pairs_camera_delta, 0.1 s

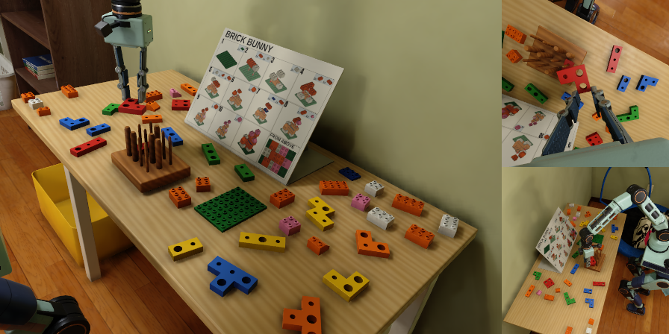R -289 -184 975, -8 85 53, -99 -14 8, 28. Base. Camera 539, 7 -84 -53

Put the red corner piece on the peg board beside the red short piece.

position x=-2 y=+7 z=-13 rotation rx=+0.7 ry=-7.9 rz=-4.9 grip=-8
